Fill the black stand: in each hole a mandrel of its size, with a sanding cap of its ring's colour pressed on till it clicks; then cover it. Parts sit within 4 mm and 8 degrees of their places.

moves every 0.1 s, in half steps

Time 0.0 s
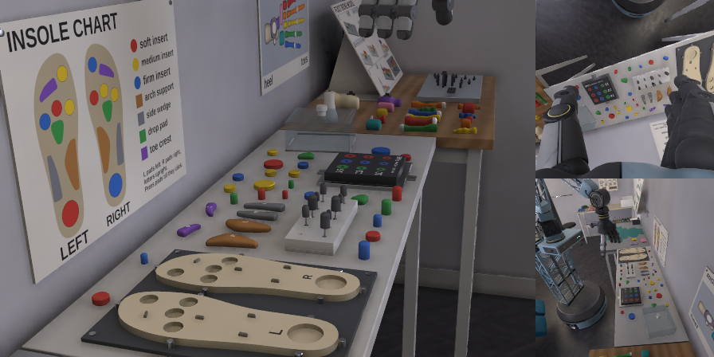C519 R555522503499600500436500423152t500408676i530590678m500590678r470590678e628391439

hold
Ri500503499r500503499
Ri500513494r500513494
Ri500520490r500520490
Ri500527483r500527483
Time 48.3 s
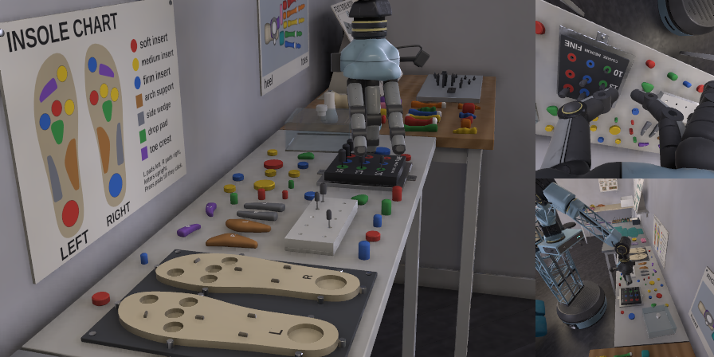C519 R541577532500600494501494400020t500477675i530625657m500520678r470624657e617434491

R430496413500464500500
R429498414500464500500
R435504419500466500500
R441508428497470500500
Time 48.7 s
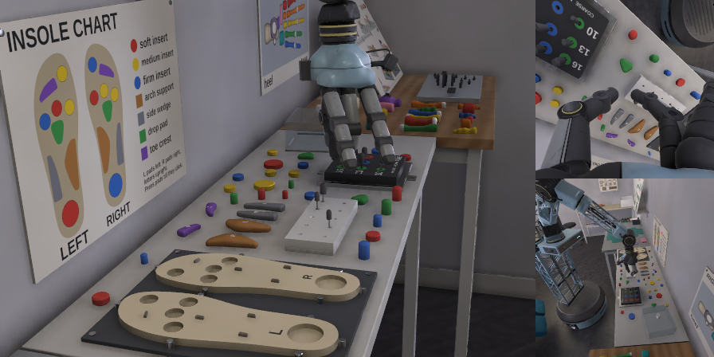C519 R527577515502600495526495404020t500477675i530625657m500521678r470624657e608434487

R457514447497478500500
R472518467500486500500
R489514485
R496506495
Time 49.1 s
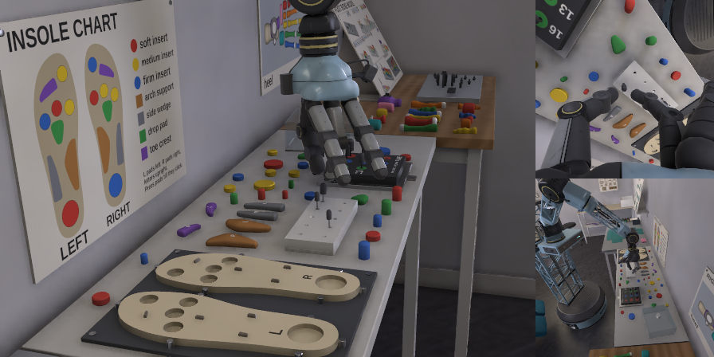C519 R521580507503600495537494407020t500477675i530625657m500521678r470624657e603436486

hold
hold
hold
R500510500
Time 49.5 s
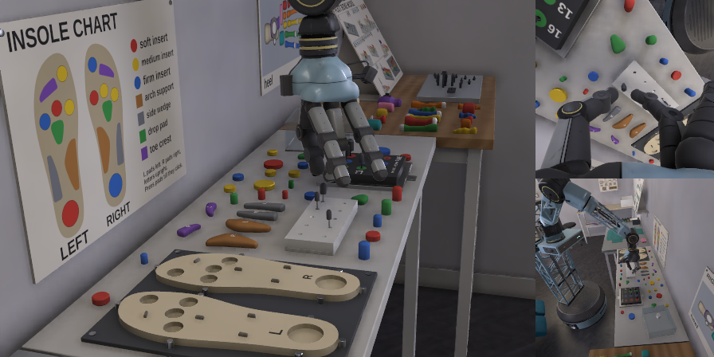C519 R520580507502600495537494407020t500477675i530625657m500521678r470624657e603436486

R500522500t500501500m500499500
R500532500t500504500m500495500
R500532500
R500524500t500504500m500495500
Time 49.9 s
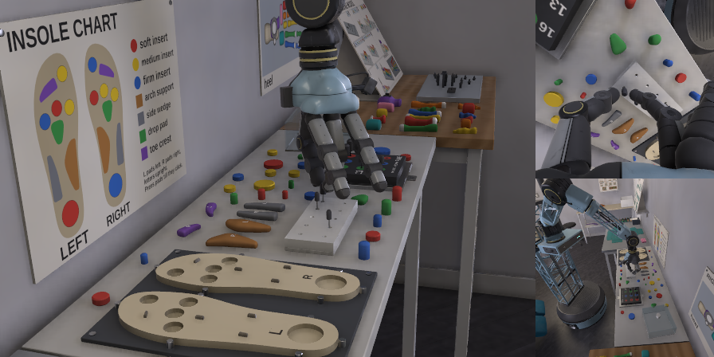C519 R521585507503600495537494407014t500480675i530625657m500517678r470624657e601439487

R500514500t500504500m500495500
Rt500504500m500495500
Rt500504500m500495500
Rt500501500i500499501m500497499
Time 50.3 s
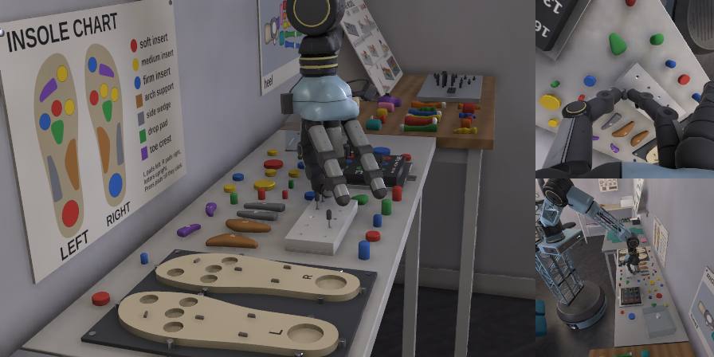C519 R520587507502600495537494407007t500483676i530625657m500514679r470624657e600440488

Rt500502499i500495504m500495497r500494505
Rt500504499i500493506m500493497r500493506
R500490500i500492506m500494498r500492506
R500470500i500492506r500492506
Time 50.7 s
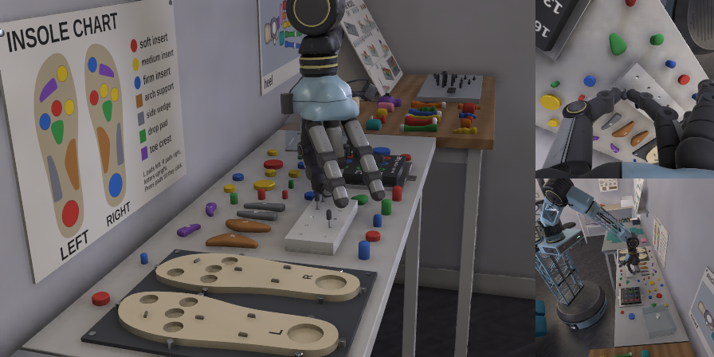C519 R521587507502600495537494407007t500483676i530618663m500513678r470618663e600440487

R505454511i500493505r500493505
R513450527i500494504r500494504
R524456552
R536460580
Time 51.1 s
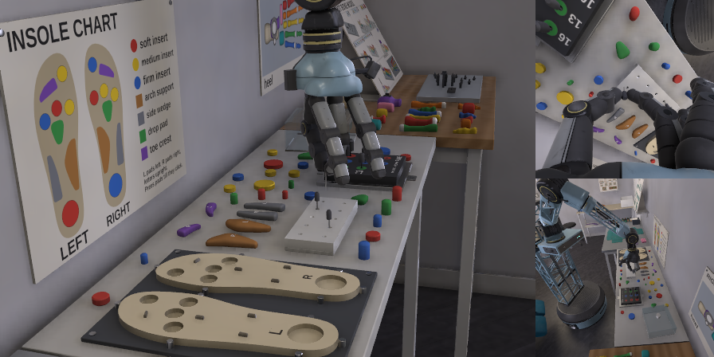C519 R523578512502600495537494407006t500483676i530610668m500513678r470610668e606435487

R546466597
R550474605
R550482605
R550486605
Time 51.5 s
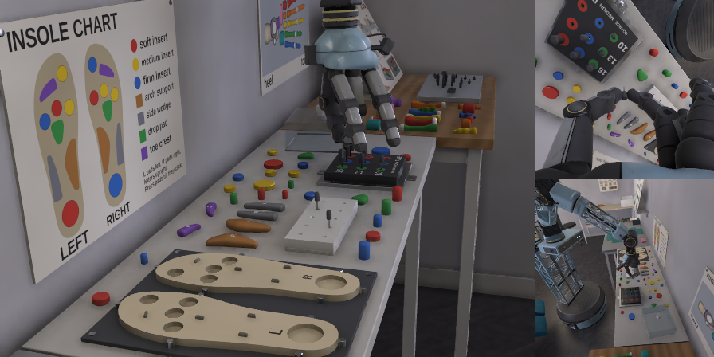C519 R532572532502600494537494407006t500483676i530610668m500513678r470610668e615437492

R552494606500500500500
R551502608
R548516601
R542530589
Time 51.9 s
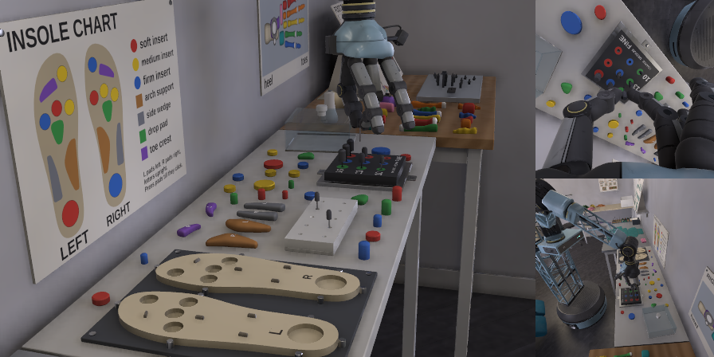C519 R542571551502600494537493407006t500483676i530610668m500513678r470610668e621445499

R532540565
R519540538
R508532516
hold
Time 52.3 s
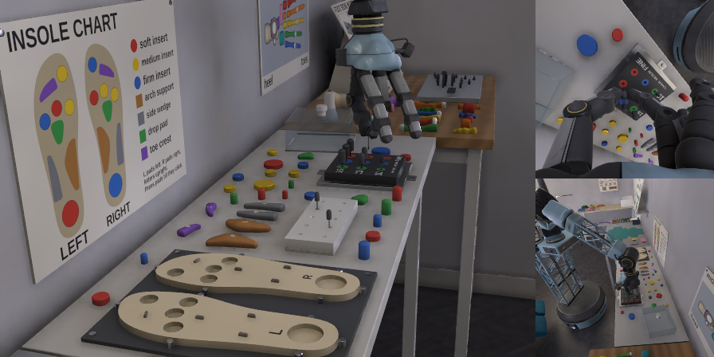C519 R547579563502600494537493407006t500483676i530610668m500513678r470610668e622453503

hold
hold
hold
R498506499
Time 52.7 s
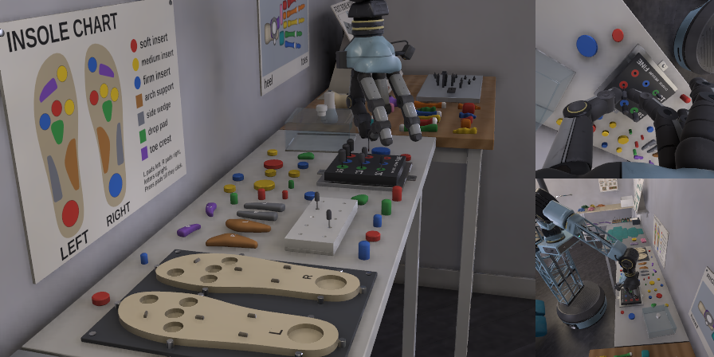C519 R547580563502600494537494407006t500483676i530610668m500513678r470610668e622453503

R498512499
R500516500
R500516500
R501518498
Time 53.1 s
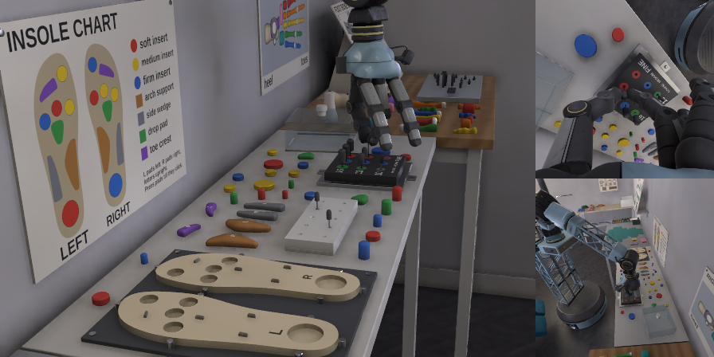C519 R547582563502600494537494407006t500483676i530610668m500513678r470610668e622454504

R500520497t500503499m500495499
R501518498t500501500m500498500
R500514500t500499500m500500499
R500508500m500501499
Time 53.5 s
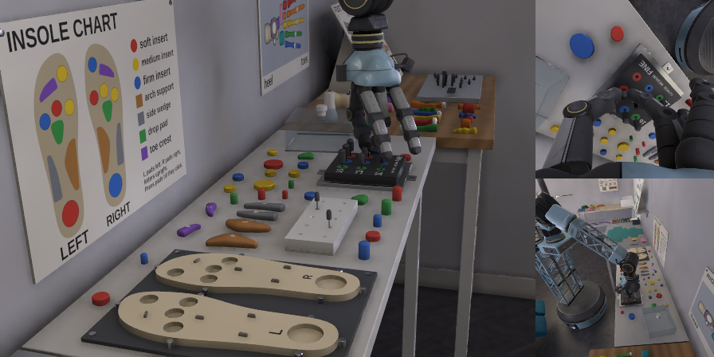C519 R547586563502600494537494407008t500483676i530610668m500514679r470610668e621456504

Rt500499500
Rt500499500m500501500
Rt500496500m500503500
Rt500495500i500505497m500506500r500505497
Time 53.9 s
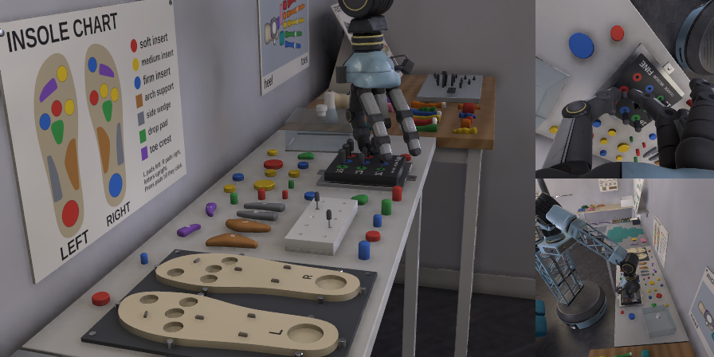C519 R547587563502600494537494407011t500481676i530610668m500516678r470610668e621456504

Rt500496500i500510493m500505500r500510493
Rt500498500i500511492m500503500r500511492
R500488500i500509493r500509493
R500472500r500506495
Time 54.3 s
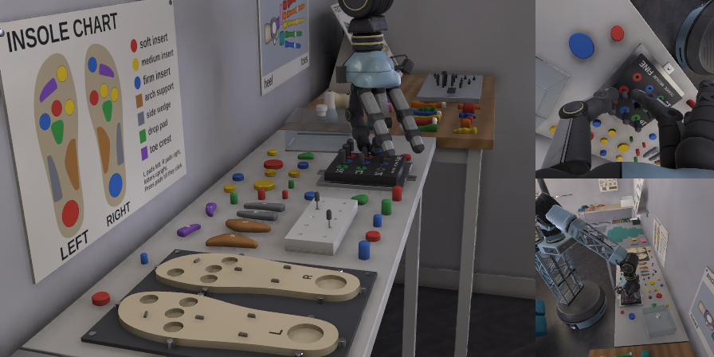C519 R547586563502600494537494407019t500478676i530621660m500520678r470621660e621456504

R500454500i500503497
R500444500
R494450488500504500500t500501500i500502498m500499500r500501499
R486466468500512500500i500504496
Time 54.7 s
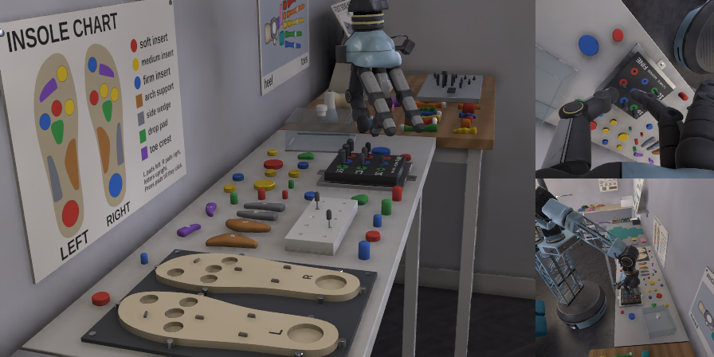C519 R547576563502600495536494407019t500478676i530621660m500520678r470624657e622450502

R473486441500522500500
R464492423500530500500e481464474
R458496408498536499500
R456498404498538499500
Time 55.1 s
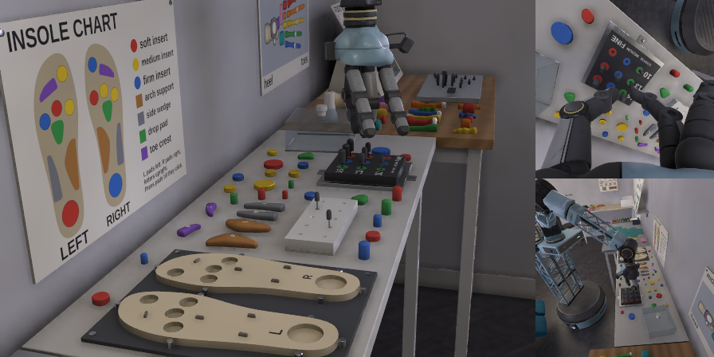C519 R541574548501600494517494402018t500478676i530622659m500519678r470625657e619442496

R454500403500536500500
R457504402500536500500
R457504402500536500500
R456506404498538499500
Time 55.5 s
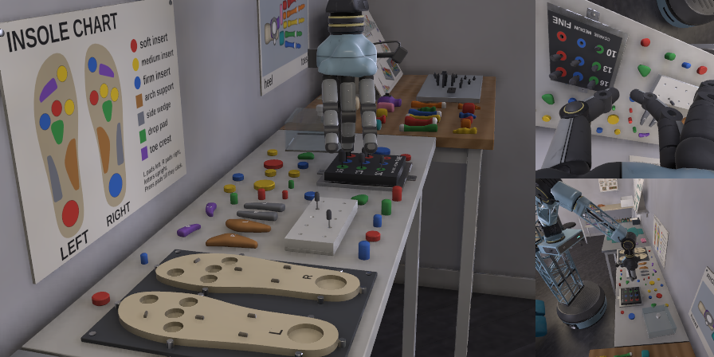C519 R531575529499600495491495401018t500479676i530622659m500519678r470625657e610434488

R454508403497538500500
R456510404499538502500
R459514409500534500500
R462514416500530500500
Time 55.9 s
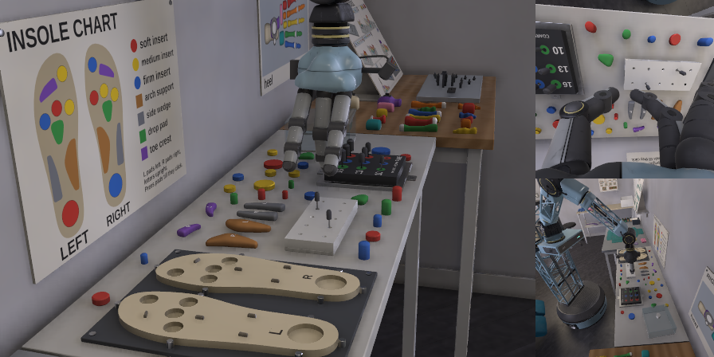C519 R522577509498600495465494406017t500479676i530622659m500519678r470625657e601429479

R469518433498524499500
R481520454498518499500
R489516475500510500500
hold
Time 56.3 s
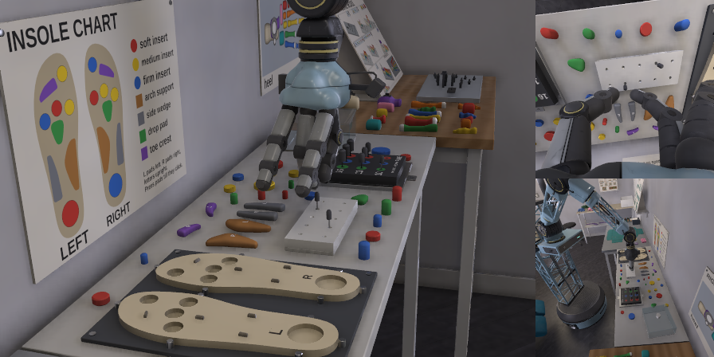C519 R517581499497600495453494412017t500479676i530622659m500519678r470625657e594429474

hold
hold
hold
R500512500
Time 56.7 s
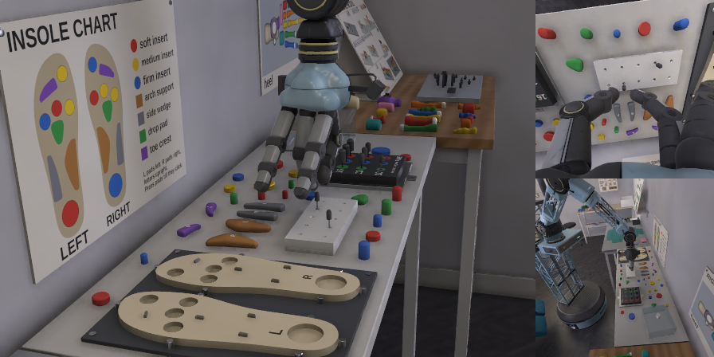C519 R517581499497600495453494412017t500479676i530622659m500519678r470625657e594428474

R502524501t500503500i500503497m500498500
R502532501t500506500m500495500
R500528500m500495500
R500520500t500506500m500495500
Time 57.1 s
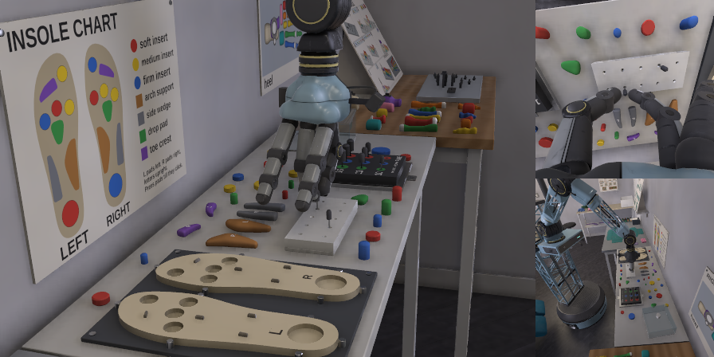C519 R518586499497600495453494412010t500483676i530621660m500516678r470625657e592432476

R500514500t500506500m500495500
Rt500506500m500495500
Rt500502499i500503497m500496499r500499501
Rt500502498i500500499m500495497r500495504
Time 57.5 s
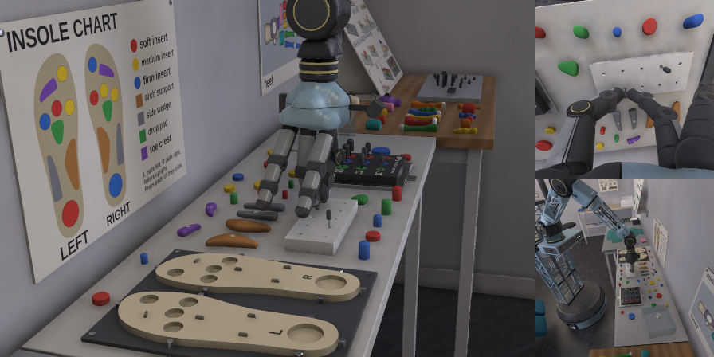C519 R517588499497600495453494412004t500487677i530621660m500514679r470624657e591433476

Ri500499501r500493506
Ri500499501r500493506
R500490500r500493505
R500470500
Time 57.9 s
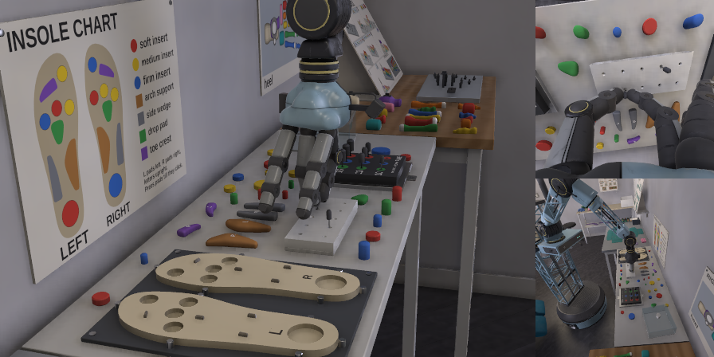C519 R517587499497600495453494412004t500486676i530618663m500513678r470616664e591432476

R506458509499504502500i500499501r500497502
R515458523500510500500r500498502
R532466548500518500500
R547468571500526500500
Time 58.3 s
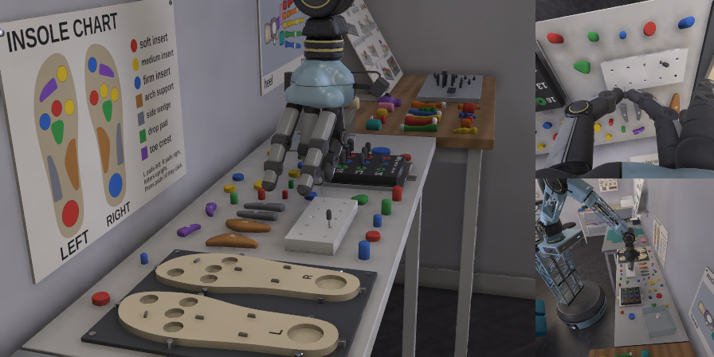C519 R520580503497600495447494415004t500486676i530618663m500513678r470613667e596428475

R561470590500534500500r500500499
R565472598498538499500
R565480598498538499500r500500499
R566484599500538500500
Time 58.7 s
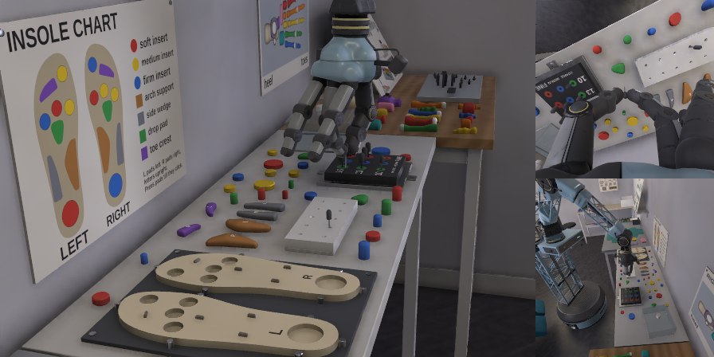C519 R531574520496600495430494429004t500486676i530618663m500513678r470612666e606426479

R569490599500538500500
R568496598500538500500
R563510594501536498500
R554524586501532498500
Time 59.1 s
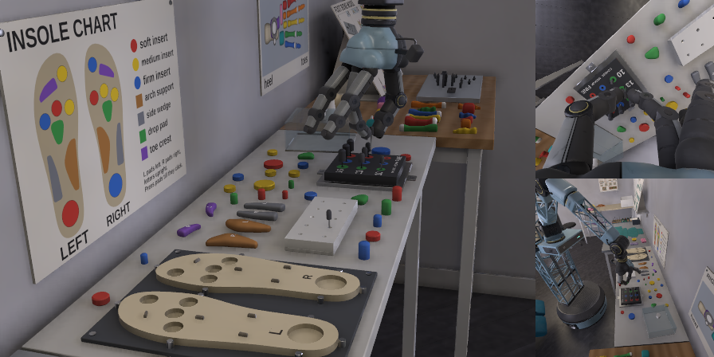C519 R546573542494600497412493452004t500486676i530618663m500513678r470612666e612428484

R544534566501524498500
R528540537500514500500
R511530515502506501500
R503516502
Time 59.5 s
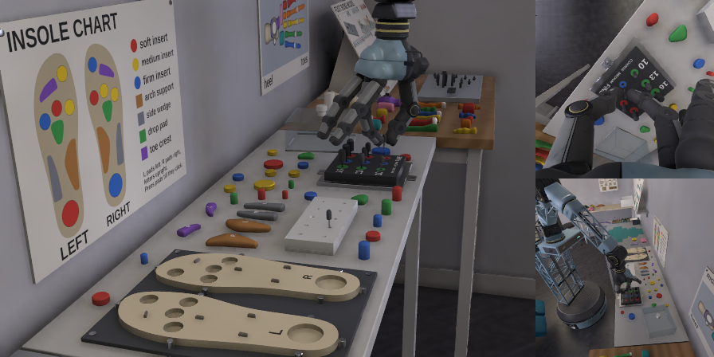C519 R553580551494600497407493463004t500486676i530618663m500513678r470612666e614434489

R500502500503500500500
hold
hold
R502504501
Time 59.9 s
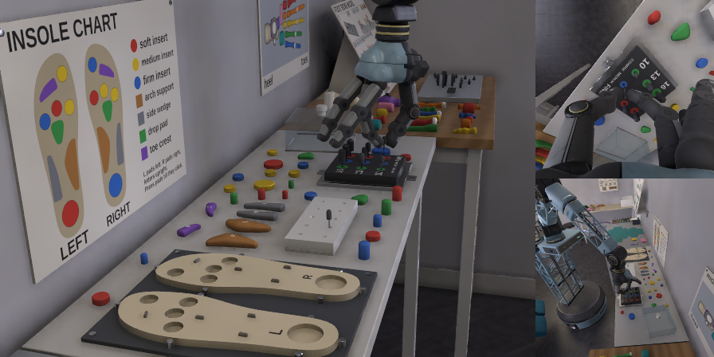C519 R553581552494600498407494463004t500486676i530618663m500513678r470612666e613434489

R504510501
R503516500
R501518498
R500520500
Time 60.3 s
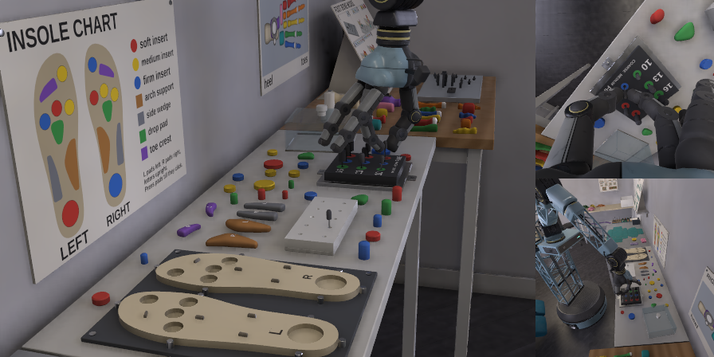C519 R553583552494600498407494463004t500486676i530618663m500513678r470612666e613436490

R500520500t500502500m500497499r500500501
R497518500t500501500m500499500r500500501
R497512500t500499500m500501500r500499500
R500506500r500499500
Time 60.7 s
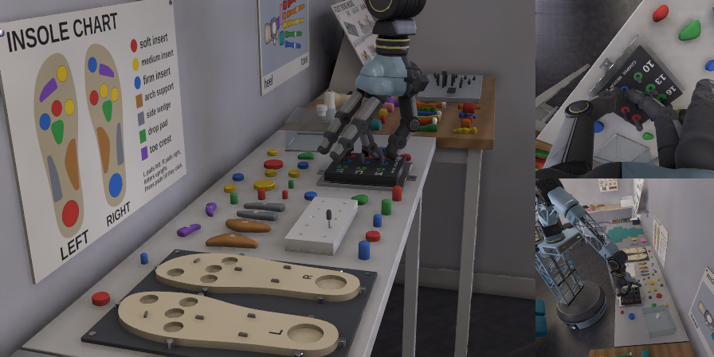C519 R553587552494600498407494463005t500485676i530618663m500514678r470612667e612438491

R500502500t500499500m500501500
Rt500498500
Rt500497500m500503500
Rt500496500i500501500m500504500r500501499
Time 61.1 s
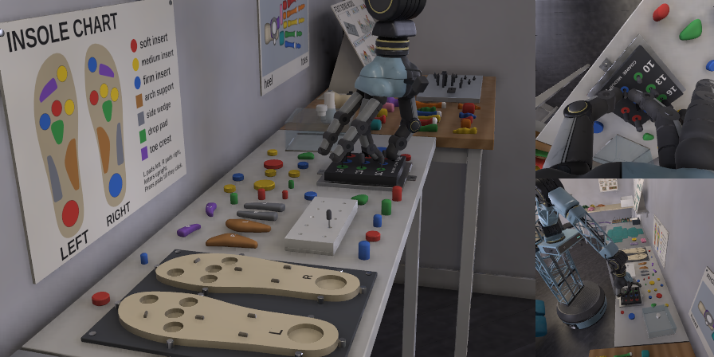C519 R553587552494600498407494463009t500484676i530618663m500516678r470611667e612438491

Rt500496500i500504497m500503500r500507495
Ri500505495r500509494
Ri500505496r500508494
Ri500505496r500507495
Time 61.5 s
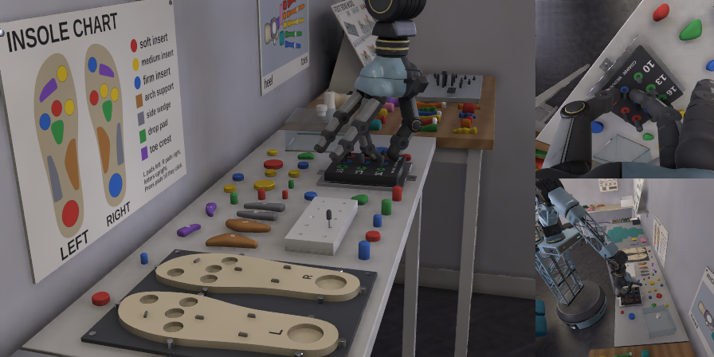C519 R553587552494600498407494463015t500480676i530618663m500518678r470620661e612438491

R501496498
R499484494500502500500i500504496r500503498
R493472485500504500500
R480468459500512500500i500502498
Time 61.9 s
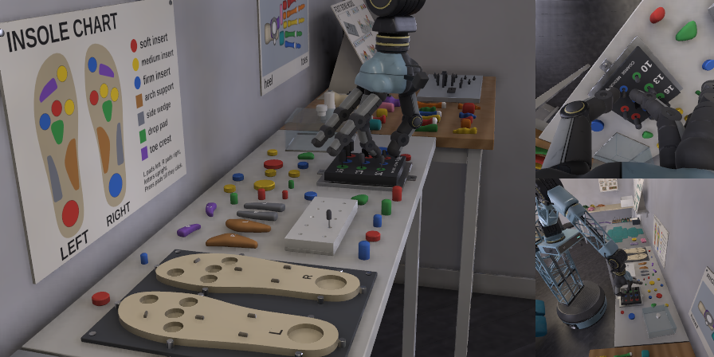C519 R553584551494600498407494464015t500480676i530623658m500518678r470624658e612436490

R469472431500518500500t500499500
R459476409500524500500
R455480401500526500500
R455486398498528499500
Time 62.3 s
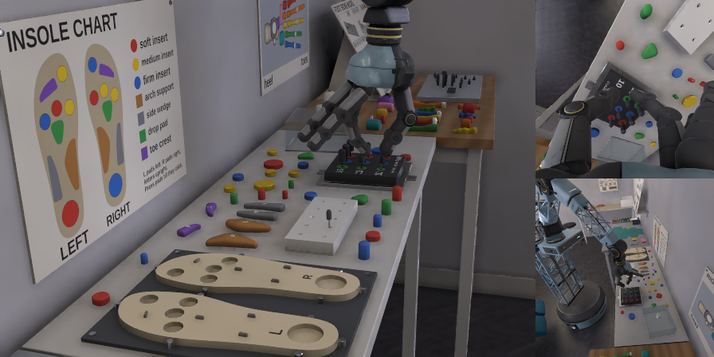C519 R545579534493600499402493479016t500479676i530625657m500518678r470624657e606427480

R455490398498528499500
R454492396500528500500
R456494397500528500500
R454494396500528500500
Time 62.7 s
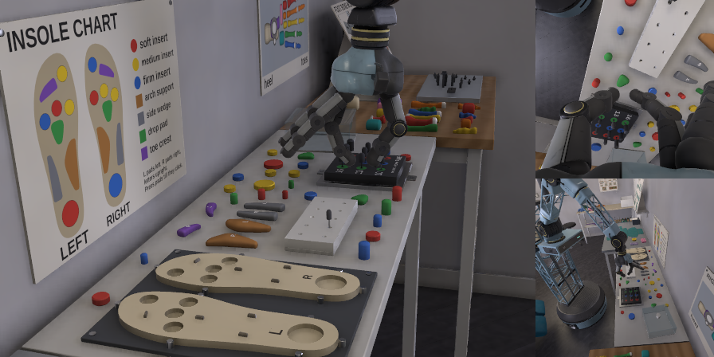C519 R536578513493600501400493499016t500479676i530625657m500518678r470624657e596420467

R455498399498528499500
R454500396498528499500
R456502400500526500500
R459504406500524500500
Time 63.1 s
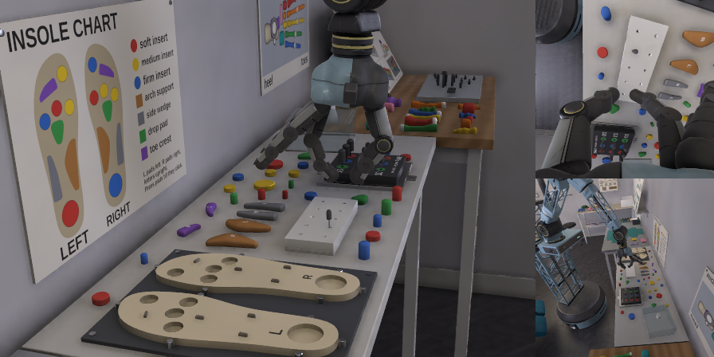C519 R526578493494600501402493519016t500479676i530625657m500518678r470624657e587416453

R465508418500522500500
R475516443498516499500
R482516463500510500500
R492510484500504500500
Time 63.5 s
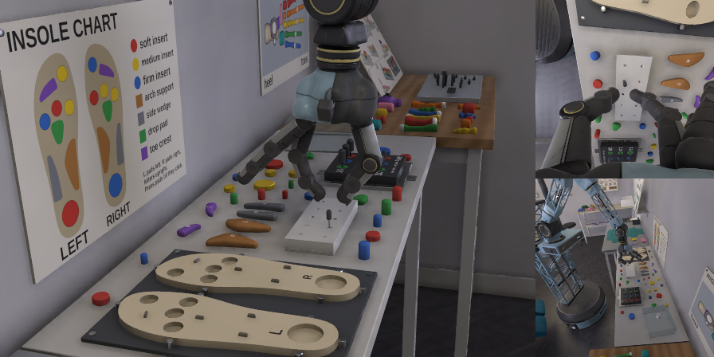C519 R521580480494600502405494531016t500479676i530625657m500518678r470624657e579416445

hold
hold
hold
R500502500
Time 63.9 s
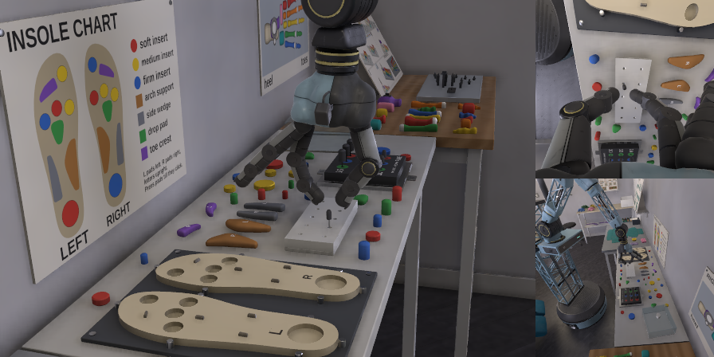C519 R520581479494600502405494531016t500479676i530625657m500518678r470624657e579416444

R500512500
R500522500t500503500m500498500
R499528502t500506500m500494500
R500528500
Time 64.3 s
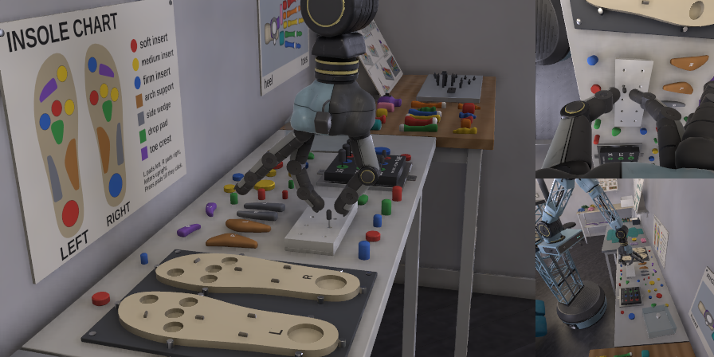C519 R520584479494600502405494531012t500481676i530625657m500516678r470624657e577418446

R500522500t500506500m500494500
R500514500t500506500m500494500
Rt500502499m500498499
Rt500502498i500496503m500495497r500498502
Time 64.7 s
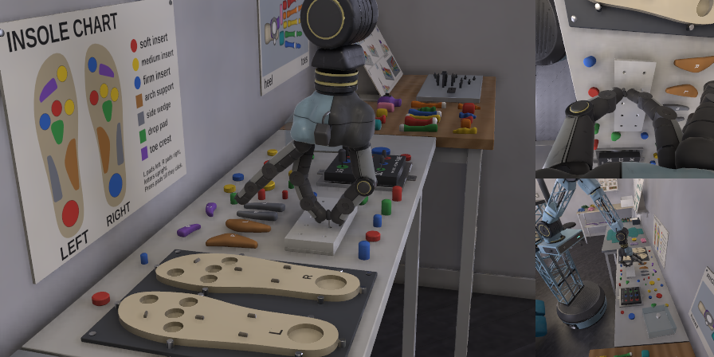C519 R520588480494600502405494531004t500485677i530625657m500513679r470624657e575420447

Ri500493506r500496504
Rt500504499i500493506m500493498r500495504
Ri500494505m500494498r500496504
R500490500i500494504r500496503
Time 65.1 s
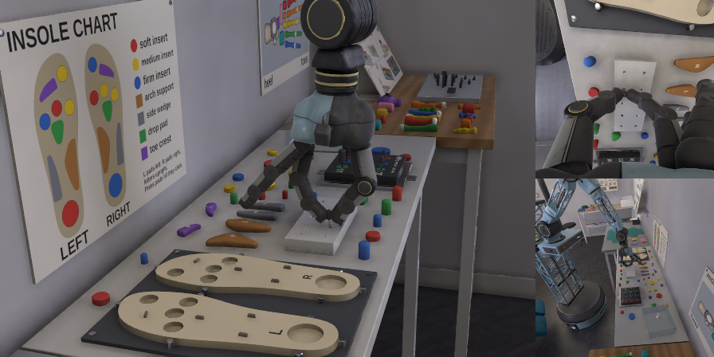C519 R520588480494600502405494531003t500485676i530617663m500512678r470619662e575420447

R500470500r500495504
R504456508500502500500i500497502
R511454525500506500500
R523462554500514500500
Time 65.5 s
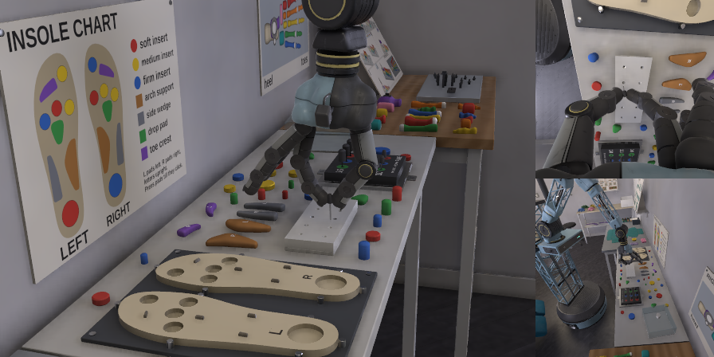C519 R521581481494600502406493533003t500485676i530613666m500512678r470615665e579416445

R535466582500520500500
R542472599500524500500
R546478607498526499500
R547482610498528499500
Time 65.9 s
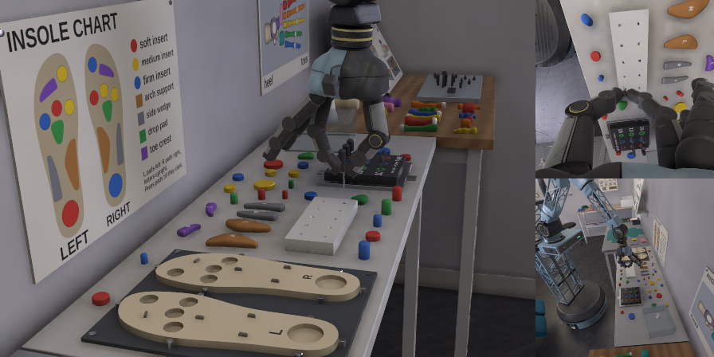C519 R529575500494600503412494547003t500485676i530612667m500512678r470614666e586415451

R549484609500528500500
R548488608501528498500
R548490608501528498500
R547494610500528500500
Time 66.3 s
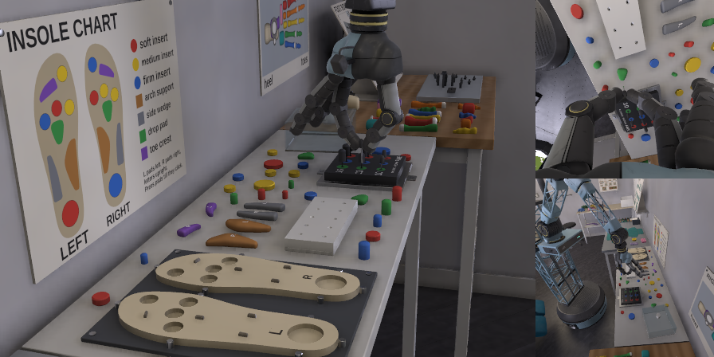C519 R539572522496600503423495564003t500485676i530612667m500512678r470614666e590418459

R548496611502526501500
R548502611502526501500
R547508610503526500500
R546520604501526498500
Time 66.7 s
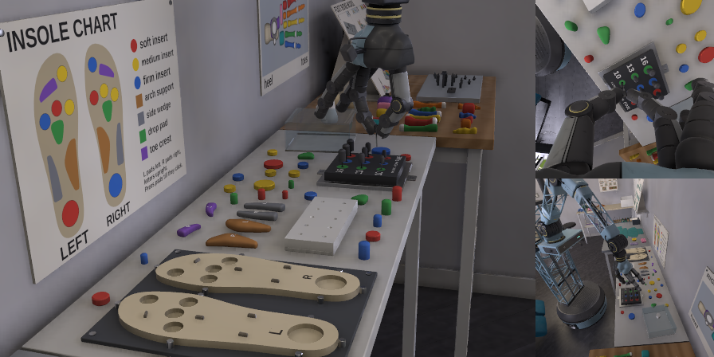C519 R548572544496600504436494577003t500485676i530612667m500512678r470614666e594424469

R541530594500524500500
R530536571502518501500
R518538543503510500500
R507528517503504500500
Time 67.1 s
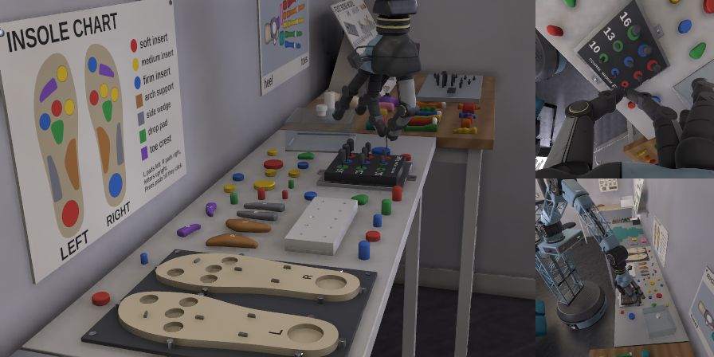C519 R555579559497600505447495585003t500485676i530612667m500512678r470614666e594433479

R502516504
hold
hold
hold
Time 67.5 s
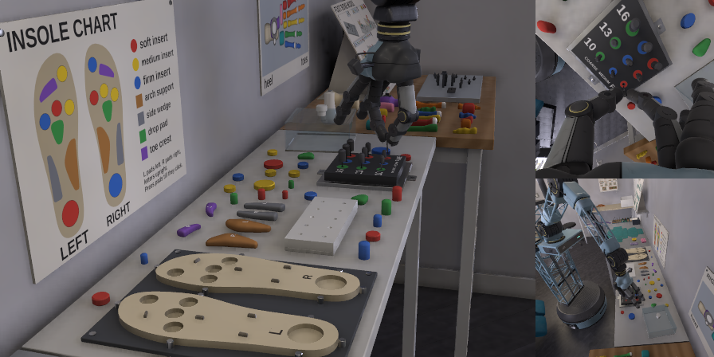C519 R555581560497600505447494585003t500485676i530612667m500512678r470614666e594434479

R500504500
R500508500
R500514500
R500518500
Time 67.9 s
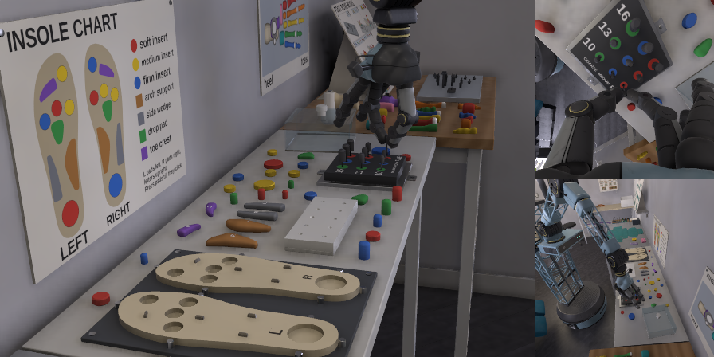C519 R555582560497600505447494585003t500485676i530612667m500512678r470614666e593435480

R502520501
R502520501t500503499m500496499
R502516501t500501500m500499500
R503512500t500499500m500501500
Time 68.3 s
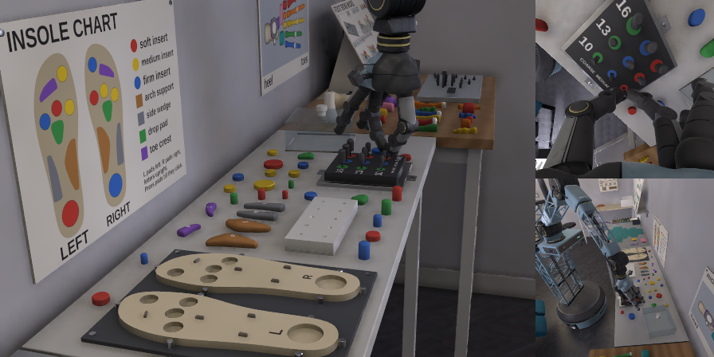C519 R556586560497600505447494585004t500485676i530612667m500513679r470614666e593438481

R503506500
Rt500499500
R500500500t500499500m500501500
Rt500496500m500503500
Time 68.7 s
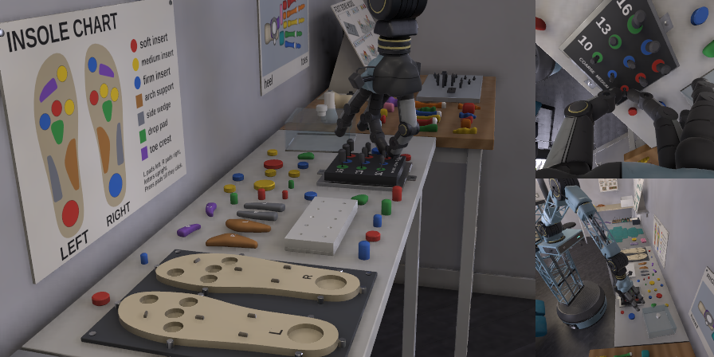C519 R556587560497600505447494585006t500484677i530612667m500514679r470614666e593438482

Rt500494499i500504497m500506499r500503497
Rt500496499i500508494m500504499r500507495
Ri500509493r500508493
Ri500508494r500507495
